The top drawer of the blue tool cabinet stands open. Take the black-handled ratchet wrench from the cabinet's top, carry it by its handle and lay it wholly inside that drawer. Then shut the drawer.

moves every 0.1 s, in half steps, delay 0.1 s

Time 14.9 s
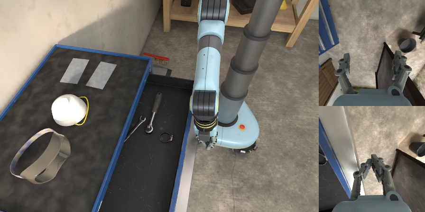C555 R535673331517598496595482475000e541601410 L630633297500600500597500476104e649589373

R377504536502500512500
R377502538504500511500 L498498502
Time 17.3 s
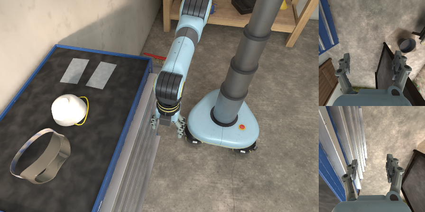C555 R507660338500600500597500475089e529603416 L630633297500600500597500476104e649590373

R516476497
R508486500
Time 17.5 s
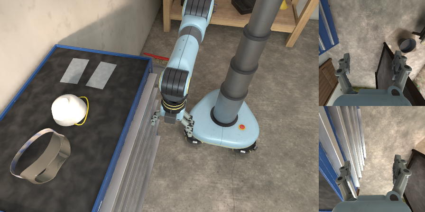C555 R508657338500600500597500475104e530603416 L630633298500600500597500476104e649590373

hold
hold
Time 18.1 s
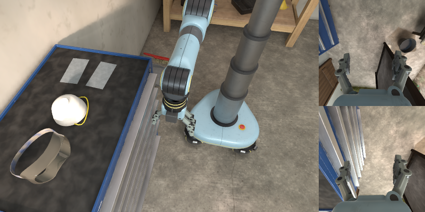C555 R509657338500600500597500475104e530603416 L630633297500600500597500476104e649590373

R500498500
hold
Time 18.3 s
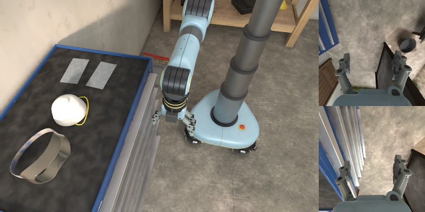C555 R509656338500600500597500475104e530603416 L630633298500600500597500476104e649590373

hold
hold
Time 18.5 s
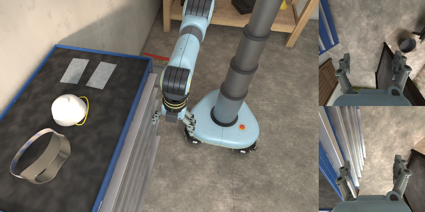C555 R509656338500600500597500475104e530603416 L630633298500600500597500476104e649590373

done
